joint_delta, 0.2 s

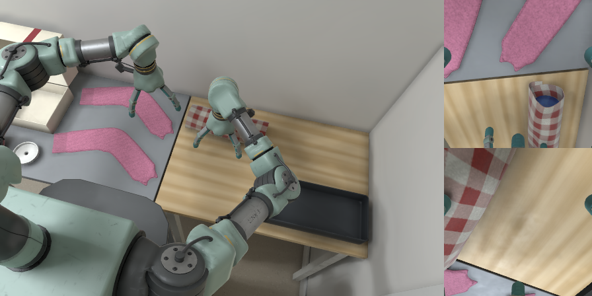R joints 57 28 -54 93 112 -137 -78, 526 -177 88, 0 0 -100, -100 -1 0, 142, tips 0 -82 147, 71 41 146, -71 41 146. L joints 86 16 -88 78 -129 109 53, 561 55 165, 0 0 -100, 90 43 0, 142, tips 0 82 146, 71 -41 146, -71 -41 146. Torso joints 403. Base. Camera -6 -287 1010, 48 9 -87, 26 -97 4

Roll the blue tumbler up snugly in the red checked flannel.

R517443537367439512399500t500500500i500500500m500500500 Lt500500500i500500500m501500500 B500500500
